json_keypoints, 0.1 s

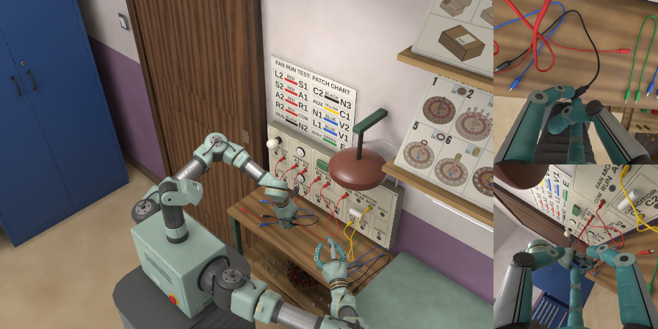R 484 -227 216, 60 78 19, 12 15 -98, 40, tips 0 -27 146, 24 14 146, -25 14 146. L 539 9 115, 29 -4 -96, 58 -79 21, 19, tips 0 -28 102, 11 -4 144, -12 -5 146. Base. Camera -456 -954 1551, 49 60 -63, 73 -68 -7
{"right": {"points": [412.0, -319.6, 193.5, 480.8, -230.9, 245.3, 487.8, -222.2, 186.6], "thumb": [0.0, -27.5, 145.9], "index": [24.3, 13.6, 146.3], "middle": [-24.6, 14.0, 146.3]}, "left": {"points": [504.8, 13.0, 229.4, 550.7, -6.8, 118.6, 527.8, 24.0, 110.5], "thumb": [0.0, -28.2, 102.3], "index": [10.5, -4.2, 144.2], "middle": [-12.0, -5.4, 146.3]}, "base": [0.0, 0.0, 0.000]}

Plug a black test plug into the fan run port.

{"right": {"points": [419.1, -238.6, 189.4, 486.4, -151.6, 245.8, 495.1, -141.1, 188.0], "thumb": [0.0, -26.9, 145.9], "middle": [-24.7, 14.0, 146.3]}, "left": {"points": [505.1, 46.7, 255.9, 543.0, 19.3, 144.7, 538.4, 42.3, 140.0], "thumb": [0.0, -28.2, 101.5], "index": [1.6, -3.9, 139.8], "middle": [-3.7, -5.1, 143.0]}, "base": [0.1, 0.0, 0.000]}
